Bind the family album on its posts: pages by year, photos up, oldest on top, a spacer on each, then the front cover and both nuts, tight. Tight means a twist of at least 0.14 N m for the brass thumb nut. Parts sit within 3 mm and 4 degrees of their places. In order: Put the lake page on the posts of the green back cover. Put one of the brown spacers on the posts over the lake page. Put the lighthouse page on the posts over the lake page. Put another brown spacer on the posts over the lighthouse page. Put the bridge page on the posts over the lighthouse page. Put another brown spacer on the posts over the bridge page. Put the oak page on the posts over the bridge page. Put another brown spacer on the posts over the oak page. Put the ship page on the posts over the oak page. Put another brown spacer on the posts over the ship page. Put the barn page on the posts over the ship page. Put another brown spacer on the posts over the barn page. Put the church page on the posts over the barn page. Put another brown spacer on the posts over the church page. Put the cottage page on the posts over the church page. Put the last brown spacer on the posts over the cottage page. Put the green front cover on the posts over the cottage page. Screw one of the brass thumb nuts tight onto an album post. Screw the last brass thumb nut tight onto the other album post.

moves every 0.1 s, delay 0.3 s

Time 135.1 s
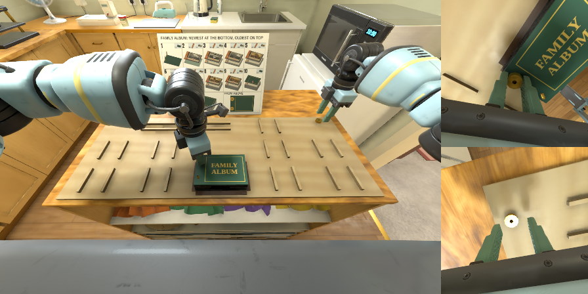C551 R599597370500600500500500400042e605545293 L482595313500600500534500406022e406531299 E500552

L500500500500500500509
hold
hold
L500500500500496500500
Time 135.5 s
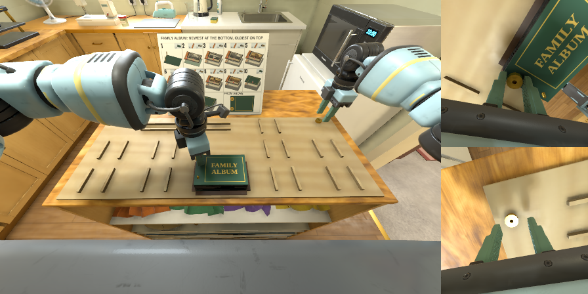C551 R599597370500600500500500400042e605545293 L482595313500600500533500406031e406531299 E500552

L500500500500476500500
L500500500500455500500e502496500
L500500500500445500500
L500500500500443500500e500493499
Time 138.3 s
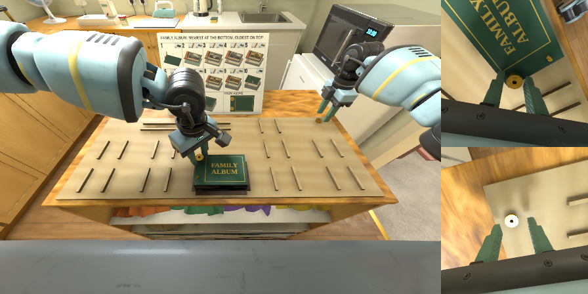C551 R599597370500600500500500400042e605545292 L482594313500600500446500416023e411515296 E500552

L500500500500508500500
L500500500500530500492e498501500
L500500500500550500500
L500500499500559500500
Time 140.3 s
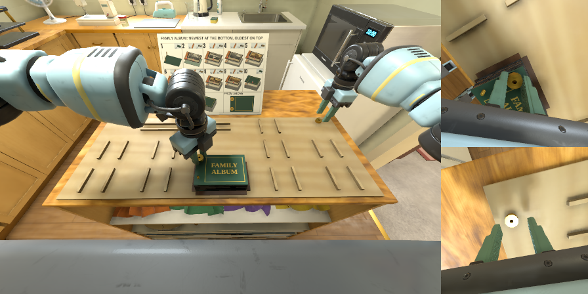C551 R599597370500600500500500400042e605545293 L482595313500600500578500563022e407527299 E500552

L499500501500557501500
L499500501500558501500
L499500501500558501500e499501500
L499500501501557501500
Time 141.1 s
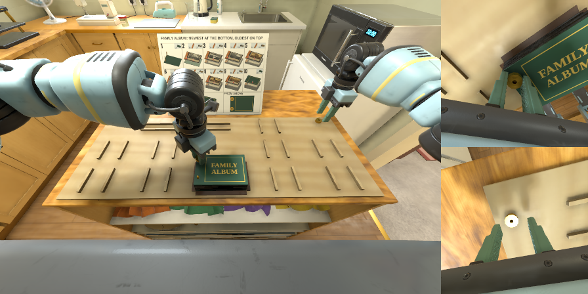C551 R599597370500600500500500400042e605545293 L482595313500600500551500414022e406531299 E500552

hold
hold
L500500500500500500514
L500500500500500500509
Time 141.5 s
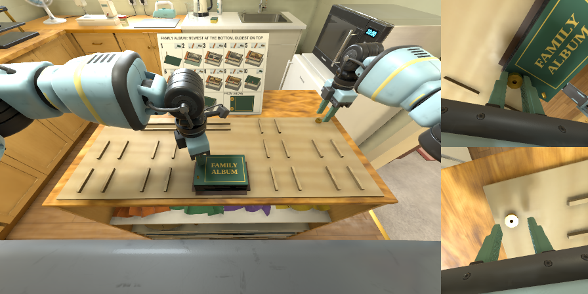C551 R599597370500600500500500400042e605545293 L482595313501600500533500406022e406532299 E500552

hold
hold
L500500500500499500500
L500500500500483500500
L500500500500460500500e503494500
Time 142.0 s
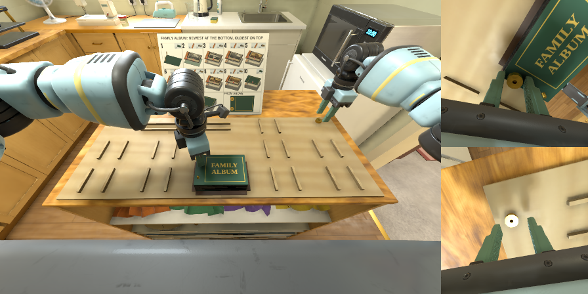C551 R599597370500600500500500400042e605545293 L482595313501600500533500406031e406532299 E500552

L500500500500447500500
L500500500500443500500
L500500500500442500500
L500500501500443500500e500493499
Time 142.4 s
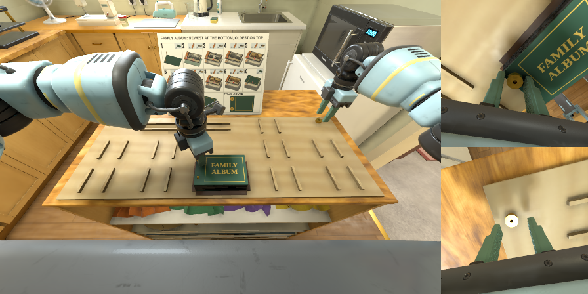C551 R599597370500600500500500400042e605545293 L482595313500600500566500425031e407530299 E500552

L500500501500443499500
L500500500501443499500
L500501499500442500500
L500500500500442500500e502495500
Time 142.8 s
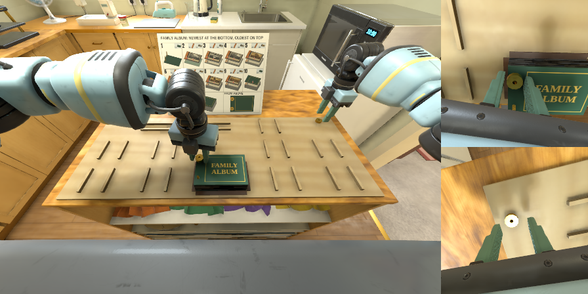C551 R599597370500600500500500400042e605545293 L482595313500600500599500511031e407528299 E500552

L500500500500442499500
L500500500500443499500e501494499
L500499500500443499500
L500500500500443500500
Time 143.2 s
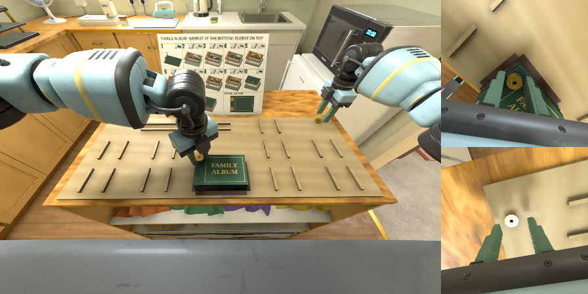C551 R599597370500600500500500400042e605545292 L482595313500600500564500577031e407526298 E500552

L500501500500443500500e501492499
L500500500500442500500
L500499500500443499500
L500500500500442499500
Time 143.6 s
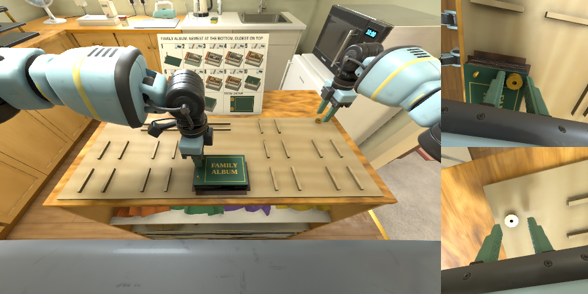C551 R599598370500600500500500400042e605545293 L482595313500600500485500599031e408524298 E500552

L500500500500440500500e504492499
L501500500500439500500
L501499500500440500500
L500500500500440500500e503490498
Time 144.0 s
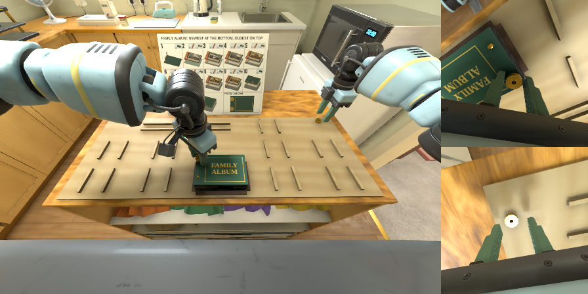C551 R599598370500600500500500400042e605545293 L482595313500600500409500542031e409522298 E500552

L499500500500440500500
L500500500500440500500
L500499500500442499484
L500500500500462500500
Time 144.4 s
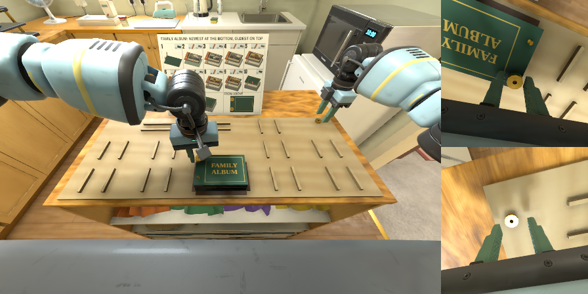C551 R599597370500600500500500400042e605545292 L482595313500600500406500466031e410517297 E500552

L500500500500485500500
hold
L500500500500503500500
L500500500500523500492e500500500
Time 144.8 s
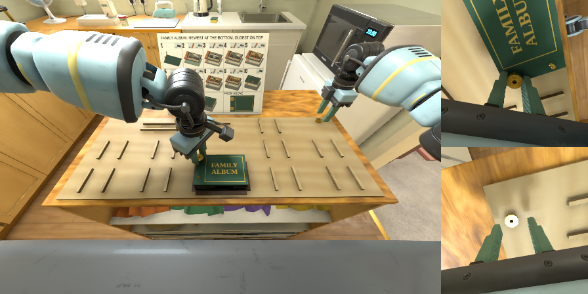C551 R599597370500600500500500400042e605545293 L482595313500600500448500415023e411515296 E500552

L500500500500546500500
L500500500500558500500
L500500500500560500500
L500500500500560500500e499508502
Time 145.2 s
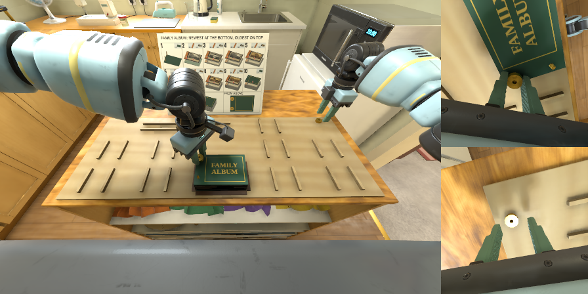C551 R599597370500600500500500400042e605545293 L482595313500600500423500436022e410516297 E500552

L500500500500561501500
L500501500500561501500
L500501499500560500500e498508502
L499501499500559500500
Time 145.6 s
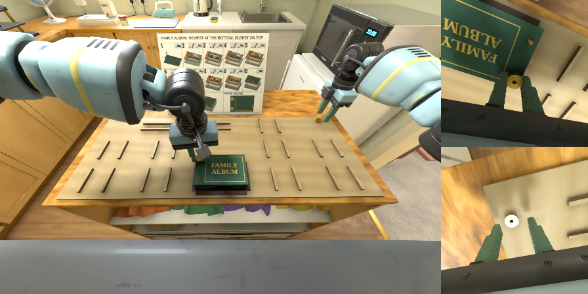C551 R599598370500600500500500400042e605545293 L482595313500600500400500509022e409521298 E500552

L499501499500558501500
L499501499500558501500e500504501
L499501500500558501500
L499501500500558501500
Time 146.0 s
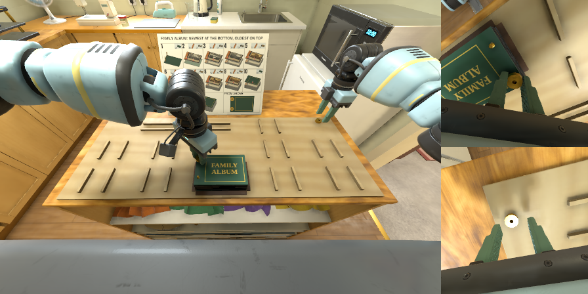C551 R599598370500600500500500400042e605545293 L482595313500600500444500583022e408524298 E500552

L499501500500557500500e498504500
L499501500500557500500
L499501500500557501500
L499501500500558501500
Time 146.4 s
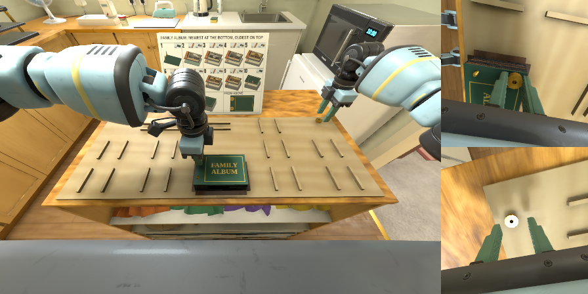C551 R599597370500600500500500400042e605545292 L482595313500600500527500596022e407525298 E500552

L499501500500557501500e498502500
L499501500500557501500
L499501500500557501500
L499501500500558501500
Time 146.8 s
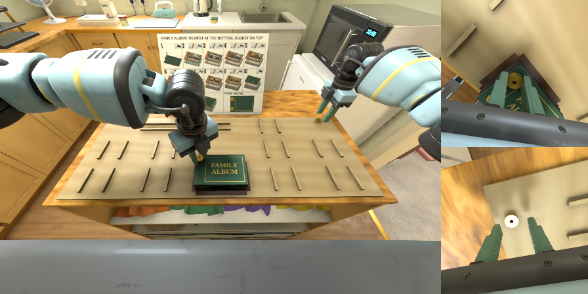C551 R599597370500600500500500400042e605545293 L482595313500600500591500542022e407528299 E500552

L499501500500558501500e499502500
L499501500500557501500
L499501500500557501500
L500501500500553501500
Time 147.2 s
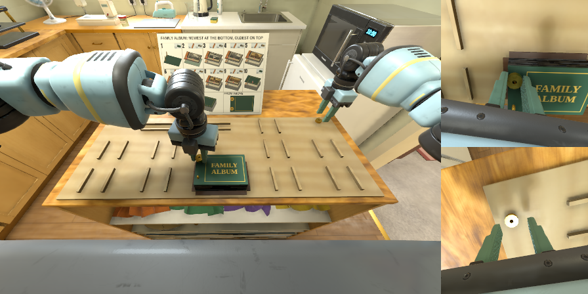C551 R599597370500600500500500400042e605545293 L482595313501600500591499459022e406530299 E500552

L500501500500532501500
hold
hold
hold
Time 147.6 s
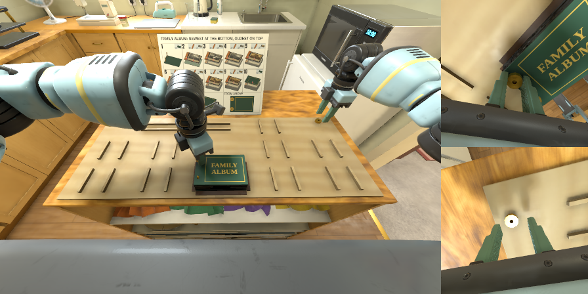C551 R599598370500600500500500400042e605545293 L482595313500600499537499407022e406532299 E500552

hold
L500501500501500500514
L500501500501500500509
L500500500500500500500
hold
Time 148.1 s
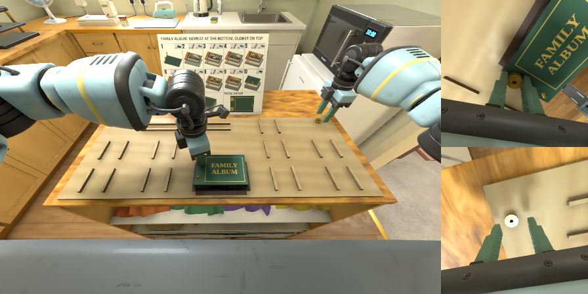C551 R599598370500600500500500400042e605545293 L482596313500600500534500406028e406532299 E500552

L500500500500493500500
L500500500500472500500e502494500
L500500500500452500500
L500499500500444500500
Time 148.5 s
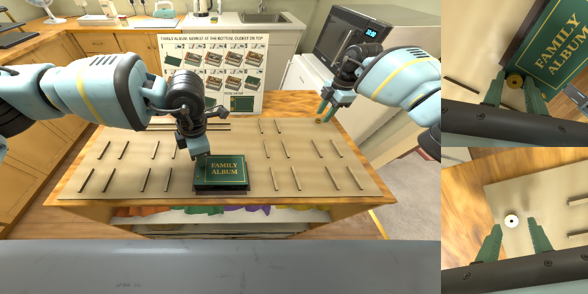C551 R599598370500600500500500400042e605545293 L482596313500600500537500407031e406532299 E500552

L500499500500443499500
L500500500500442499500e500494499
L500500500500442500500
L501500500500443500500
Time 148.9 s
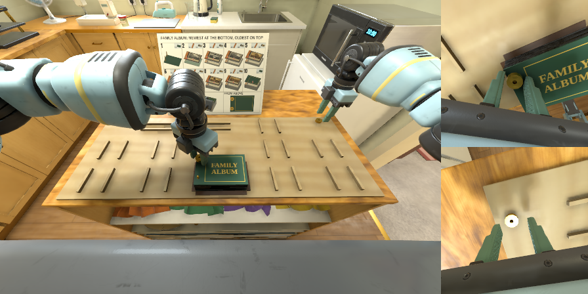C551 R599597370500600500500500400042e605545293 L482595313500600500591500459031e407530299 E500552

L500500500500443500500
L500500501500442499500e501493499
L500500500500442499500
L500500500500442500500
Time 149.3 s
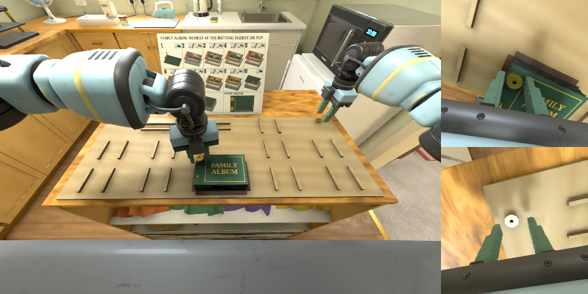C551 R599597370500600500500500400042e605545293 L482595313500600500591500542031e407528299 E500552

L500500500500443500500
L500500500500443500500
L500500500500442500500e501493499
L500500500501442500500
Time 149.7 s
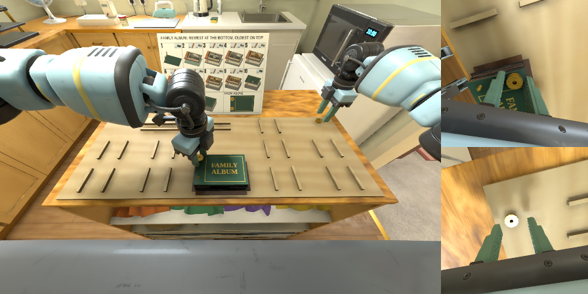C551 R599597370500600500500500400042e605545293 L482595313500600500527500596031e408526298 E500552

L500500500501442499500
L500501499500443499500e501494500
L500500500500443500500
L500499500500443500500
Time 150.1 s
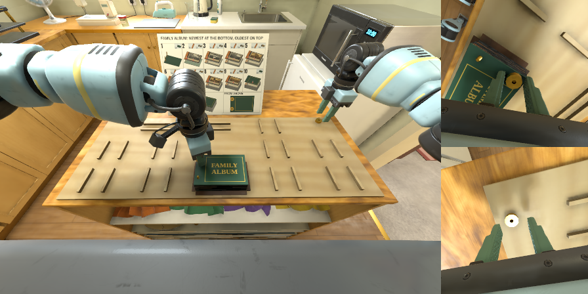C551 R599597370500600500500500400042e605545293 L482595313500600500445500583031e408524298 E500552

L500500500500443499500e502491498
L500500500500443499500
L500500500500449500484
L500500500500471500500
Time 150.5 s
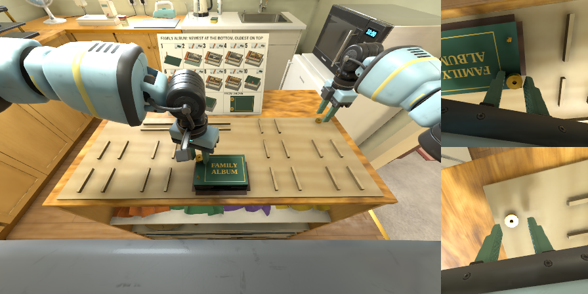C551 R599597370500600500500500400042e605545293 L482595313500600500401500513031e409520297 E500552

L500500501500491500500
L500500500500499500500
L500500500500507500500
L500500500500528500492
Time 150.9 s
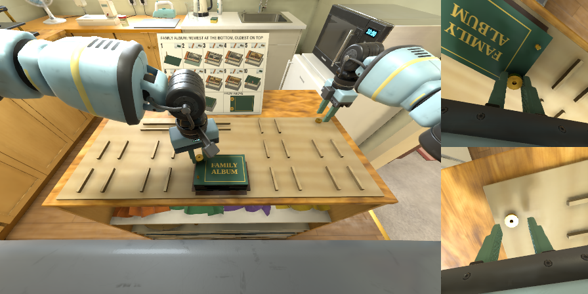C551 R599597370500600500500500400042e605545293 L482595313500600500406500467022e410518297 E500552

L500500500500546500500
L500500500500554500500e498506501
L500500500500556501500
L500500500500556501500
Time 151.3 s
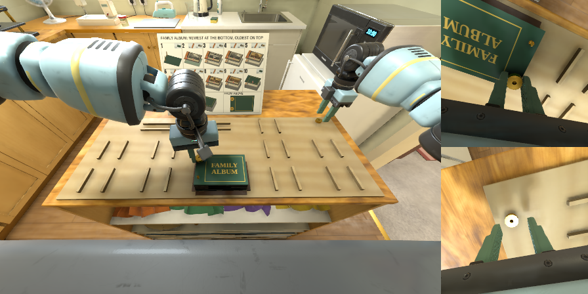C551 R599597370500600500500500400042e605545293 L482595313500600500400500503022e409520297 E500552

L500500500500556500500e499505501
L500500500500556500500
L500500500500555501500
L500500500500555501500
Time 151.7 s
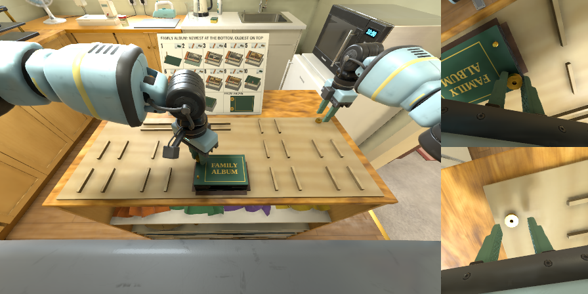C551 R599597370500600500500500400042e605545293 L482595313500600500435500576022e408523298 E500552

L500500500500556500500e498503500
L500500500500556500500
L500500499500552501500
L500500499500542500500
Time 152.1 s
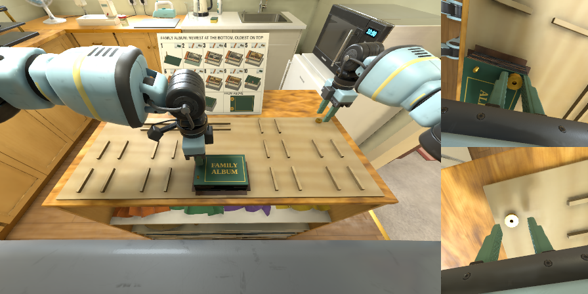C551 R599597370500600500500500400042e605545292 L482595313500600500513500599022e408525298 E500552

L500500499500533500500
L500500499500529500500
L500500499500528500500e501499500
L500500499500527501500
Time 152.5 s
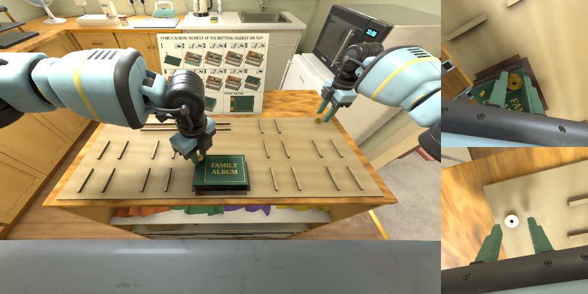C551 R599597370500600500500500400042e605545292 L482595313500600500570500571022e407528298 E500552

L500500499500528501500
L500500499500528500500
L500500499499528500500
L499500499500528501500
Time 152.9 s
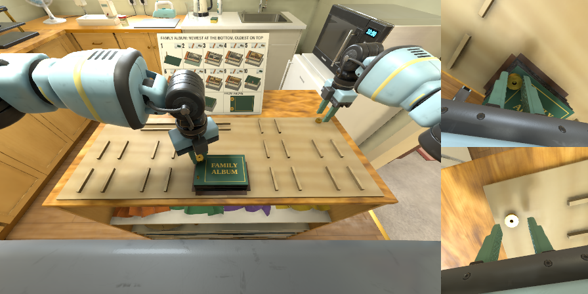C551 R599597370500600500500500400042e605545292 L482595313500600501593500537022e407528298 E500552

L499500499500526501500
L500500500500494500500
hold
hold
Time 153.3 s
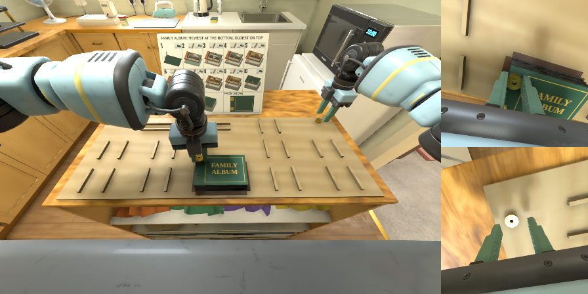C551 R599597370500600500500500400042e605545293 L482595313500600500600500498023e407529299 E500552

hold
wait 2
L500500500500505500500
L500500500500510500500
L500500500500509500500
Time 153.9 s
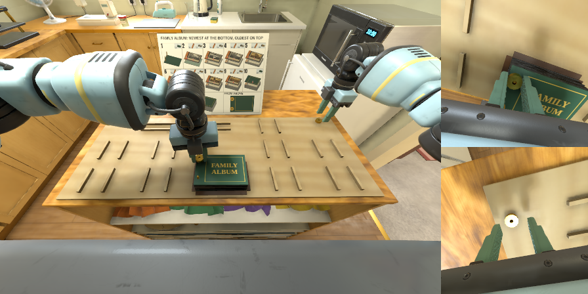C551 R599597370500600500500500400042e605545293 L482595313500600500599500511022e407530299 E500552

hold
hold
hold
L500500500500501500520
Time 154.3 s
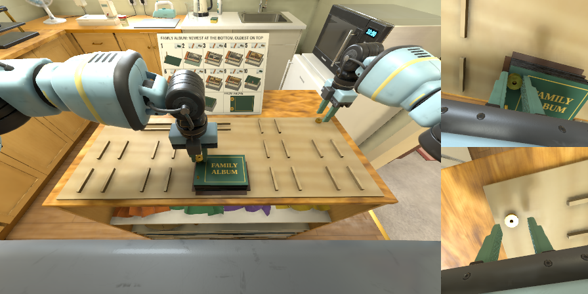C551 R599597370500600500500500400042e605545293 L482595313500600500600500503022e407530299 E500552

hold
hold
hold
hold
hold
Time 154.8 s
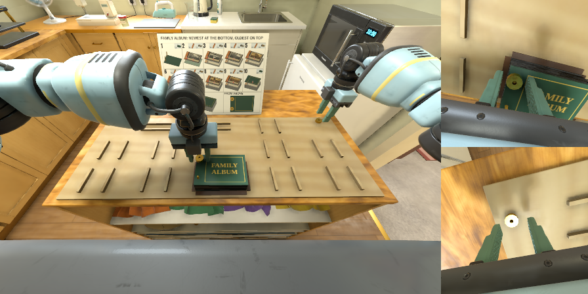C551 R599597370500600500500500400042e605545293 L482595313500600500600500502042e407530299 E500552

R500510502 L498490499
R500519504 L495482499
R500519504 L486482498e488489493
R500513502 L477487495e478491489
R500507500 L464493493e466495483
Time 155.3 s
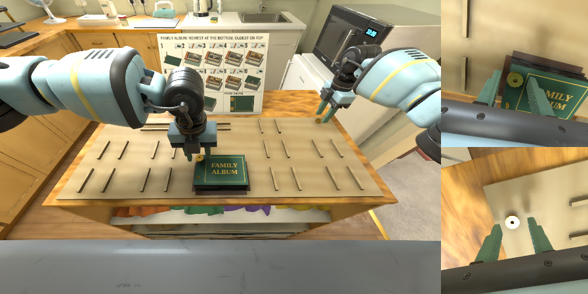C551 R599601371500600500500500400042e603547293 L481591313500600501600500502042e406528298 E500552

R500504499500500500473 L456497492
L452497491
L452494491
L453490491
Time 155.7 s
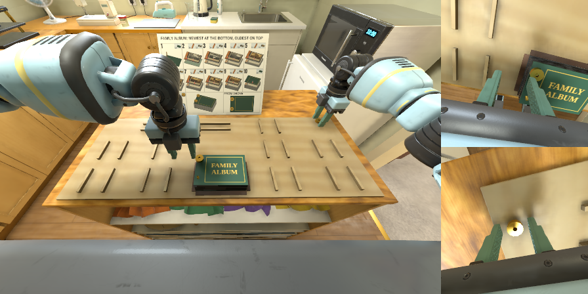C551 R599605371500600500500500400036e603548294 L467588310500600501600500502042e392526291 E500552

L455486491e466498466
L456481491e468496464
L456477492e472498464
L457475492e475499464
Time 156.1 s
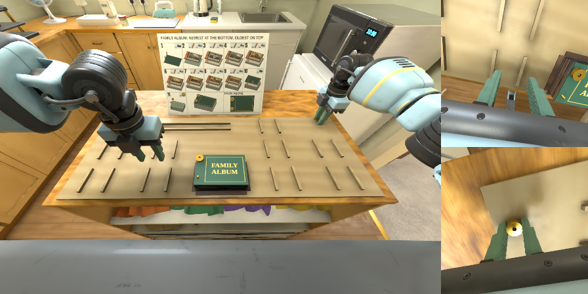C551 R599605371500600500500500400024e603548294 L447584306501600501600499502042e375527277 E500552

L458475492
L466479493
L476485495
L488492498
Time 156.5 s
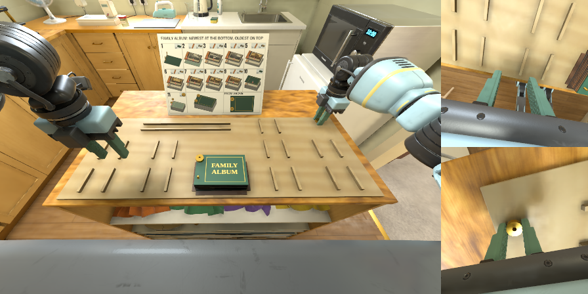C551 R599605371500600500500500400024e603548294 L426572302501600501600499502042e363527261 E500552

L496497500
hold
hold
hold
